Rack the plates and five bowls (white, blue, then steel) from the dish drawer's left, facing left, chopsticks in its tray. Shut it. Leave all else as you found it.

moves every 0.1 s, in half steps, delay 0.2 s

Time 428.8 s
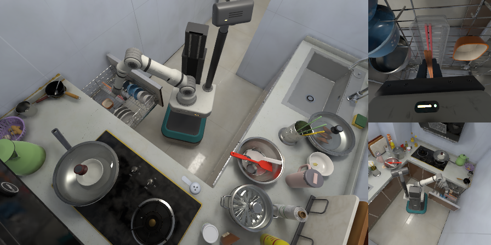C566 R363816460465584542440514421013e433687434

R497550495
R499542498
R499532498
R498524499
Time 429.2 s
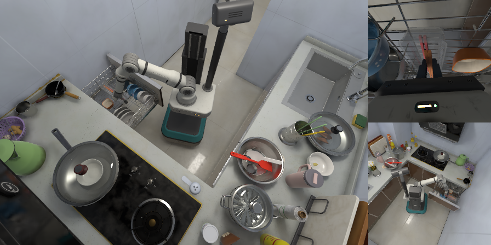C566 R363828459465584542440514422013e428695433

R500514500
R502506501500500500507
hold
R500498500
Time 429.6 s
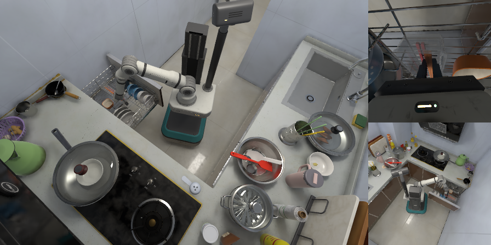C566 R363830459465584542440514422013e426698433

hold
hold
hold
hold
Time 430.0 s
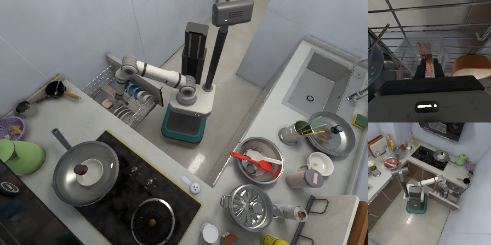C566 R363830459465584542440514422020e426698433

hold
hold
R501480498
R503460497
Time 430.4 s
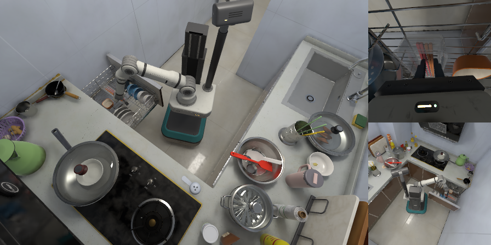C566 R363830459465584542440514422020e426698433

R506440493
R508426492
R513402489
R516384486
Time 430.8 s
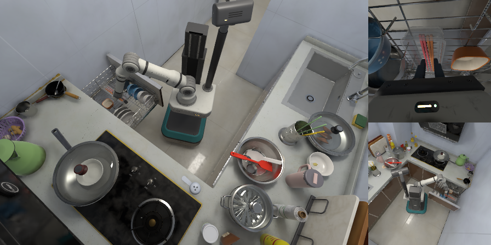C566 R364816457465584542440514421020e432688432

R520372480
R524372473
R533378455498498499500
R542390434
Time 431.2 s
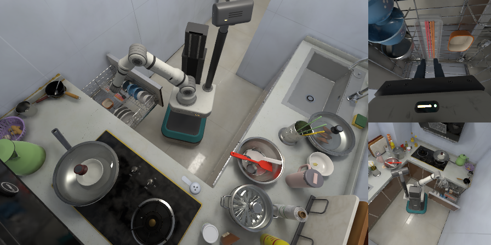C566 R369788452464584542440514421020e448670430

R553410417497496497500
R563432403497494497503
R571450395497492497500
R578462392495492497504
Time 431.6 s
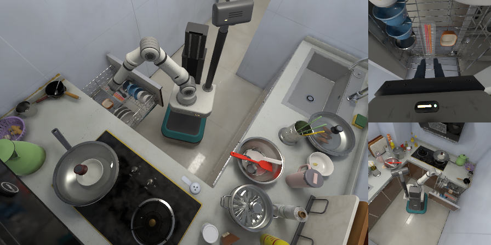C566 R379772436464585539442513419020e467657424

R584470394493492496500
R591474398493492496500
R596478401493492496500
R601480405493492496504
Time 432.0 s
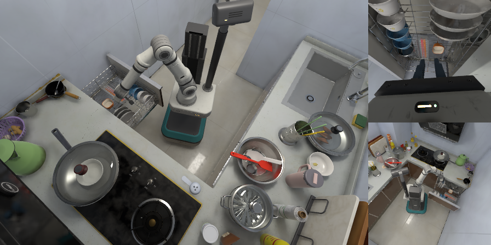C566 R397764413463587533448510415024e483650419

R604480409493490496500
R609482415493490494500
R614484420491490494500
R615484423489490493503
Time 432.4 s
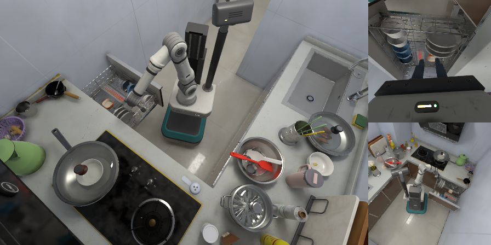C566 R419759394463589527454507411028e498646420

R618484428490490491500
R622486429490490489503
R623486431490490489500
R624484435490490489500
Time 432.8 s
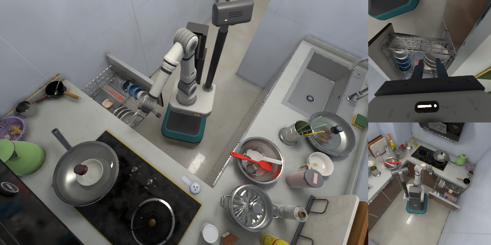C566 R445756378466592518461503408034e510644426

R626482436489490487500
R628482438489488485504
R626478438489488485500
R626476438490490483500
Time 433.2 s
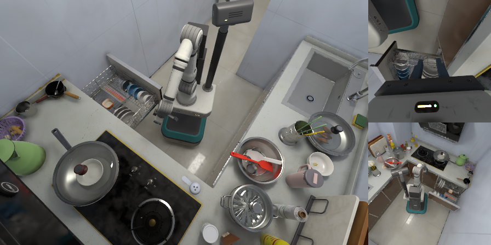C566 R475751363474596507470499404038e516644432

R627472440491490481500
R629470443491490481504
R629468443491490481500
R630466445492490481500
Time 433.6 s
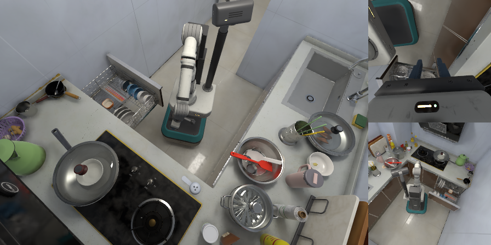C566 R499746352484599500477496403042e516644434

R630464447495490480500
R631460451495490480504
R632460454495490480500
R633460458497490481500
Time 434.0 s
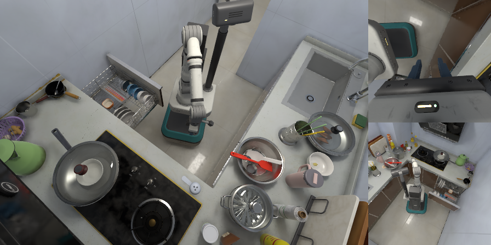C566 R531736340499600494484494401046e516644430

R632458460497492479500
R633458465497492479503
R634458469497492479500
R636458471499490479500
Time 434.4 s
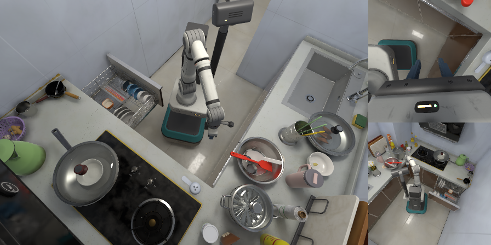C566 R559727333514599492490494401049e519644423

R637458476499490479500
R638458480499492481503
R638458485501492482500
R639460489501490480500
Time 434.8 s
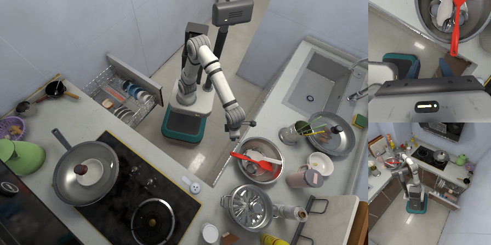C566 R588718328528596493497494400052e526646414

R638462493501490480500
R639462497503492480503
R640462502504492478500
R641464506504490478500
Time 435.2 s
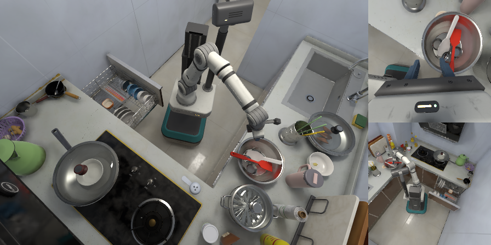C566 R618709327542591497503496400055e536650405

R639466514503490480500
R640470518505490481503
R641470522506490479500
R640472526506490479500
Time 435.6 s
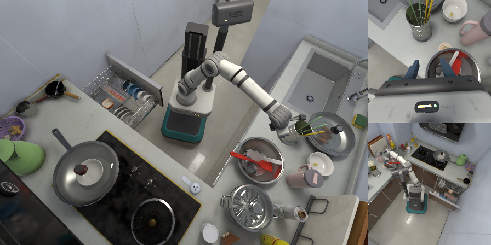C566 R644703330553585503510497401058e549656397

R638476534506490479500
R634482539506490479500
R622498538505490481500
R605516534506492485503
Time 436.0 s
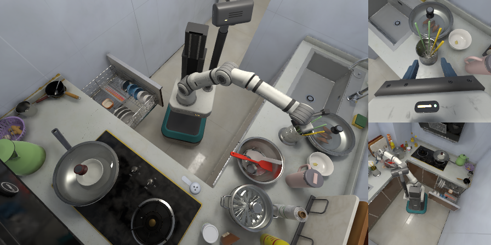C566 R673697338565576511518499402058e565667391

R573526521
R543526511
R517516505
R506506500
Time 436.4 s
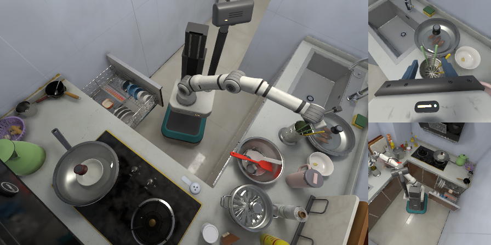C566 R690701343569571515521500402061e575676389

hold
hold
hold
hold
R500500500
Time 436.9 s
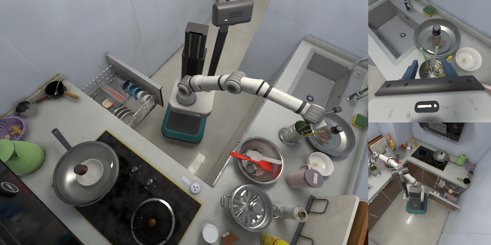C566 R690702343569571515521500402061e576677389

Re497488503
R500502500e495476503
Re495468505
Re495466503
Re495462503
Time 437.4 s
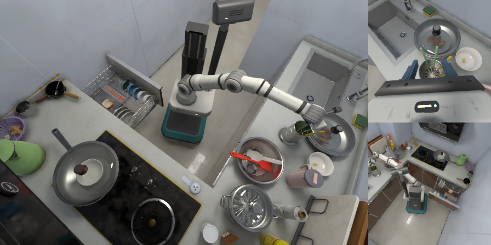C566 R690702343569571515521500402061e575672389

Re495458503
Re497456503
Re498458501
Re498462501
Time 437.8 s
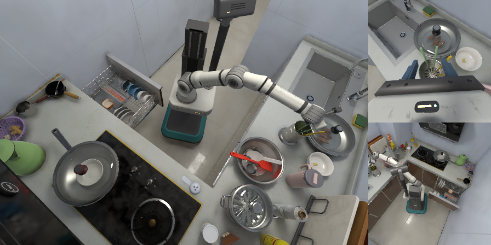C566 R690702343569571515521500402061e574664390

R500500500e500466500
R500498500e500472500
Re500480500
hold
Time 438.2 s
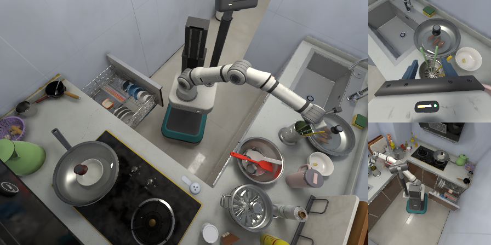C566 R690702343569571515521500402061e574656390

hold
hold
hold
R514510504
R526522505498502499500
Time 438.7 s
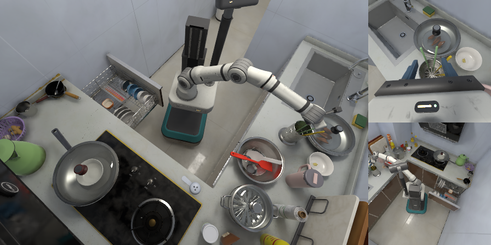C566 R690702343569571515521500402061e575655390

R535532507
R537534508501502498500
R537532508
R531530506
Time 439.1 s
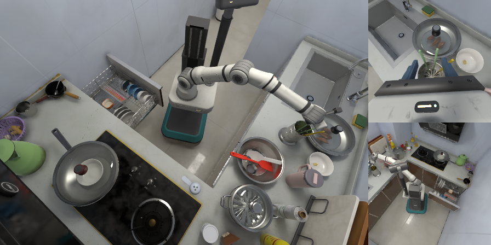C566 R696707344569571514520500402061e579660389

R525524507
R519520505
R512512503
hold
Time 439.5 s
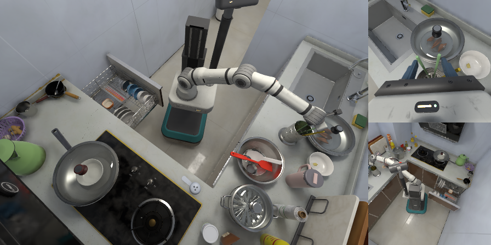C566 R703714346570570514520500402061e584665388

hold
R500498500500500500460
R500498500500500500460
R500500500500500500460
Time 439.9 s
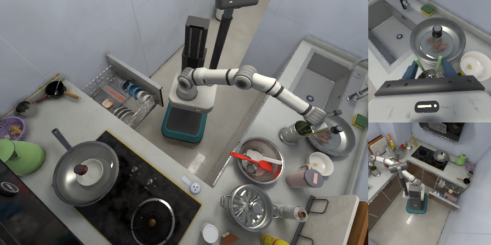C566 R703714346570570514520500402061e584666388

R500500500500500500460
R500500500500500500466
hold
hold
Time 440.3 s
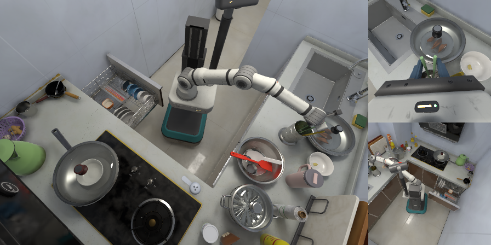C566 R703714346570570514520500402022e584666388

hold
hold
hold
hold
R500500500500500500506
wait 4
R500480500
R499458502
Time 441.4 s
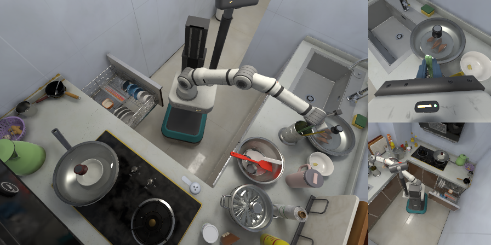C566 R703714346570570514520500402013e584666388

R490428508
R480406513
R471386517
R464384519
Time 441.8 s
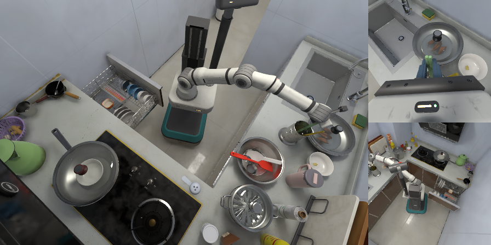C566 R701697348570570514520500402013e582662390

R455386523
R445398527
R427436533499502502500
R406480533498502506500
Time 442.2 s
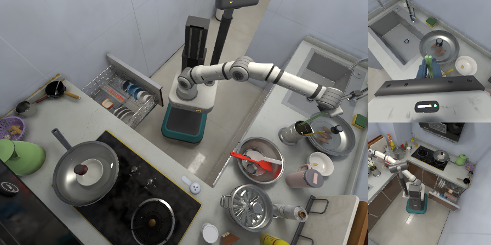C566 R690674353570570513519500402013e574652394

R382518508497506512500
R368542476493510519500
R361558455493512525500
R359560455492512529500
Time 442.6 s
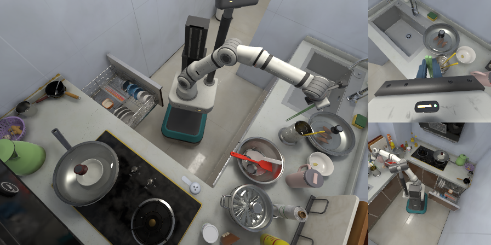C566 R664679352563577507514498401013e555636404

R358562457493514527500
R357562463493514527500
R356562466493512527500
R354560472493510527500
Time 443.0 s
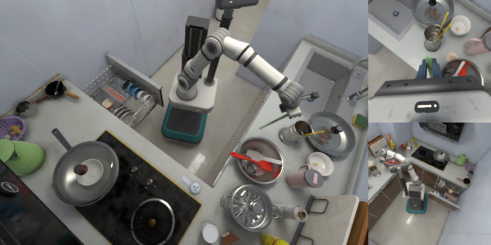C566 R637690345550586499506495400013e540630410

R353560476495510528500
R352558482495512526500
R353558486497512526500
R352558490497512526500
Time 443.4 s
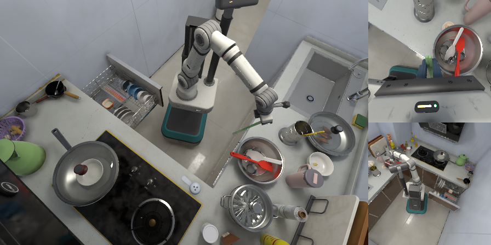C566 R606703340533594492499492400013e529626416

R351558494497510528500
R349556500499510527500
R350552506499510527500
R350552510501510527500
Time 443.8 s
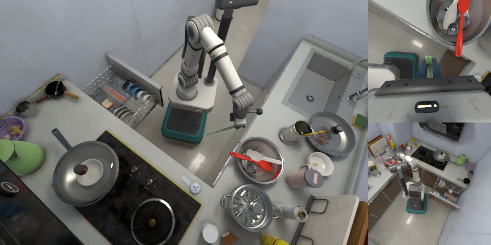C566 R570717340513599489493490401013e521625422

R349550514501512527500
R348548518501512527500
R349546525504510526500
R350544529506510526500
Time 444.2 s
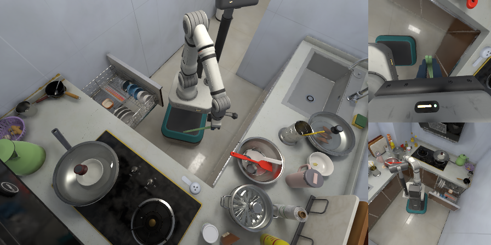C566 R541726344496599489487489401013e517624428

R351542531506512526500
R350538537508512525500
R349534541508512523500
R350534543510512523500
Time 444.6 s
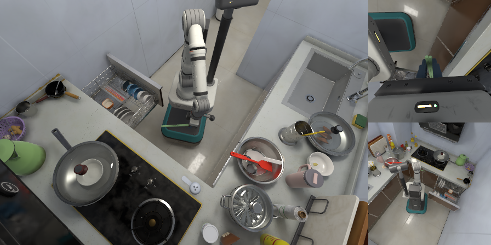C566 R505736353477597496481491402013e516624430

R352530546510512523500
R351528548511512521500
R352526550512512518500
R354526553512512516500
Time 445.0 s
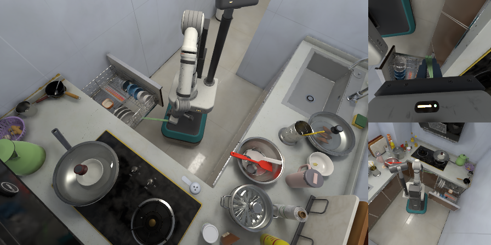C566 R478742362465594505474495404013e514624426

R355526557513512514500
R356524560513512512500
R358526562512512509500
R361528567510514509500
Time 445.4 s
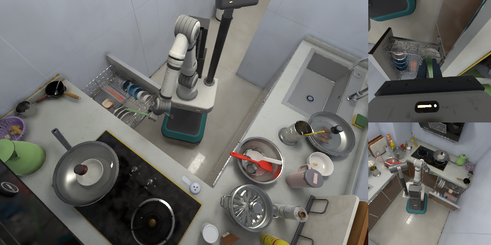C566 R444749376458589518465502406013e506626417

R363530574511514507500
R368532579509512504500
R374536585509510504500
R379538592507512504500
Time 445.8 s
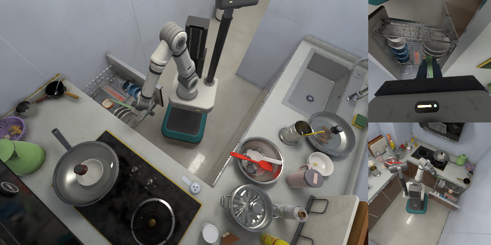C566 R419755391458587527457507410013e489630411

R385542598506512502500
R392544604506510502500
R400546612506510502500
R408550616506512502500
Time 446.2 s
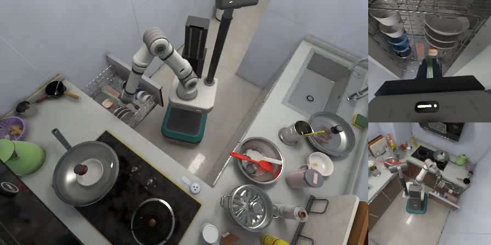C566 R393765415460585534449511415013e469637413

R415556618504512501500
R424560617504510501500
R438570612504508501500
R447582600504506501500
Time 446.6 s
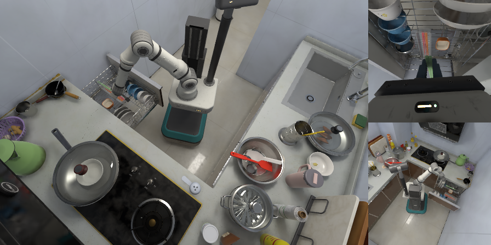C566 R379775437463584539443513419013e451648422

R456594580502506501500
R465602561
R473606539502502501500
R480600522
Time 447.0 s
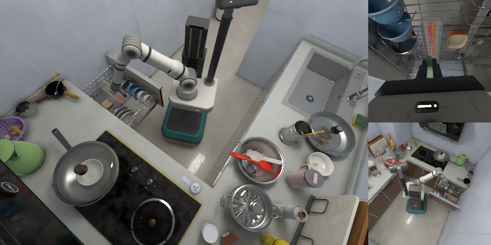C566 R370798456465584542440514421013e436663431

R485578511
R490552506499500502500
R495526503
hold
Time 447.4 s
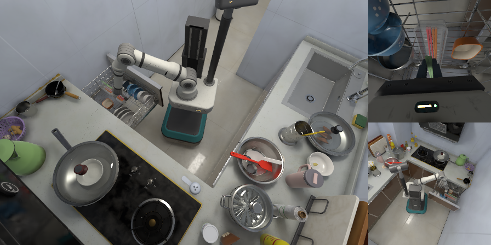C566 R367812458465584542439514422013e427677432

hold
hold
R499516498
R497534497
R495546497
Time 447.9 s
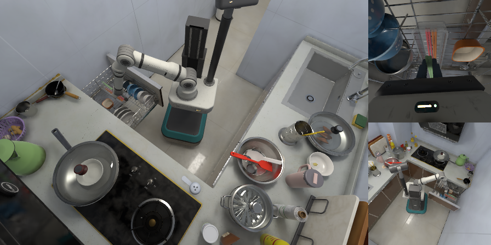C566 R367813458465584542439514422013e426679433

R494550498
R496546499
R498538499
R500530500
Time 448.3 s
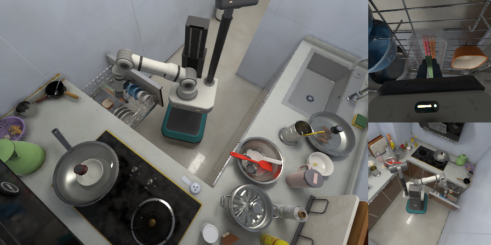C566 R366823457465584542439514422013e422688432

R500524500
R500514500
R500504500500500500510
R500498500500500500507
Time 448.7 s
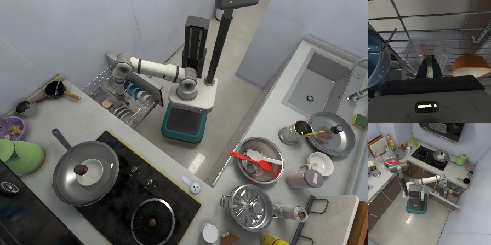C566 R366829457465584542439514422013e420693432

hold
hold
hold
hold
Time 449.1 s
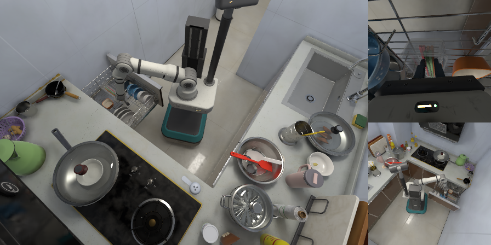C566 R366829457465584542439514422020e420693432

hold
hold
R501482498
R503460497
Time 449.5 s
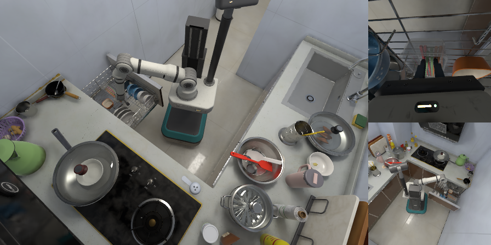C566 R366829457465584542439514422020e420693432

R506438493
R508420492
R514396487
R519376482
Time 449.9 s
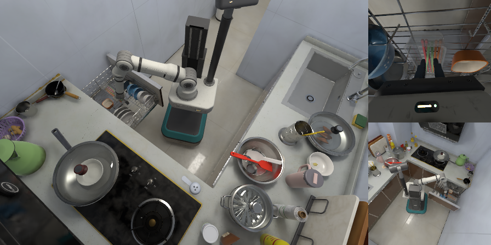C566 R366819456465584542439514422020e425682431

R525364476
R529364466498500499500
R539378440494498498500
R548398413492496498503
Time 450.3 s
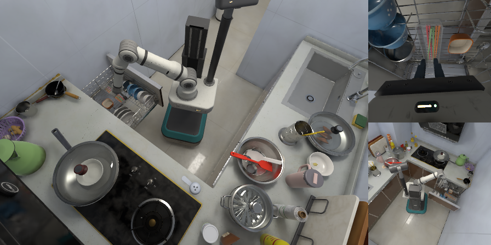C566 R371792452464584542439513422020e440659428

R560428390488496497500
R569454378485494496500
R575474371483494495500
R581484370483494495500
